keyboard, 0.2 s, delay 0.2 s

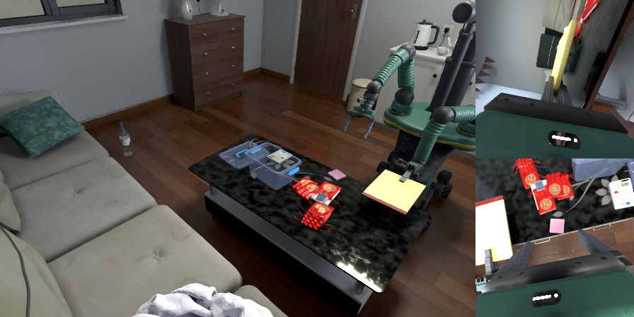R 660 825 1500, -32 89 -32, -71 0 70, 110. L 864 986 1258, -70 -2 -71, -1 100 -2, 8. Base. Camera 1238, 0 55 83, 100 0 0

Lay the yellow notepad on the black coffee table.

L> f26 s1 x8
